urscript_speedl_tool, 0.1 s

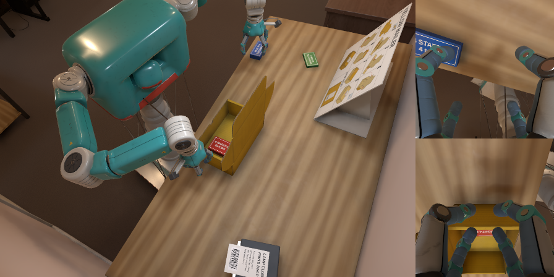R -124 803 432, 8 99 13, -22 -11 97, 34, tips 0 -24 123, 23 0 123, 0 23 123, -24 0 123. L 100 818 974, 1 100 0, 58 0 -81, 96, tips 0 55 123, 54 0 123, 0 -55 123, -55 0 123. Base. Camera 939, -10 83 54, 99 12 0

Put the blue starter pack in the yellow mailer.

speedl(in_tool([0.000, 0.000, 0.000, 0.00, 0.00, 0.00]), a=5) # right
rq_move(187) # right
set_thumb([0.000, 0.000, 0.000]) # right
set_index([0.000, 0.000, 0.000]) # right
set_middle([0.000, 0.000, 0.000]) # right
set_ring([0.000, 0.000, 0.000]) # right
speedl(in_tool([0.174, -0.181, 0.033, -0.02, -0.01, 0.85]), a=5) # left
rq_move(60) # left
set_thumb([0.000, 0.000, 0.000]) # left
set_index([0.000, 0.000, 0.000]) # left
set_middle([0.000, 0.000, 0.000]) # left
set_ring([0.000, 0.000, 0.000]) # left
set_base([0.000, 0.000, 0.00])
